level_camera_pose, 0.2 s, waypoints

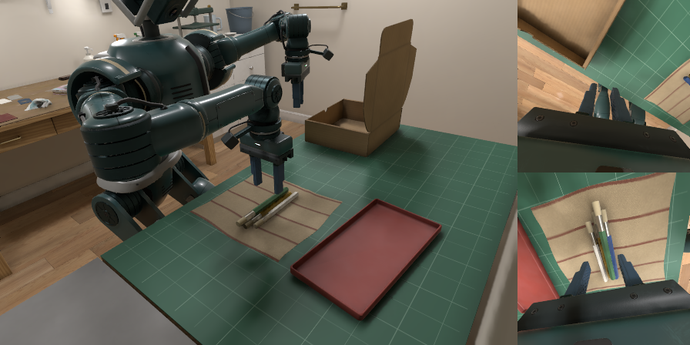R -4 390 642, 0 100 1, -75 0 66, 50. L 99 317 980, 1 100 -1, -34 0 -94, 26. Base. Camera 468, -3 49 87, 100 6 0
R499597410500600501425500566050 L525579495501600499466500406026 B500500500

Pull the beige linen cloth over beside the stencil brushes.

B500500484
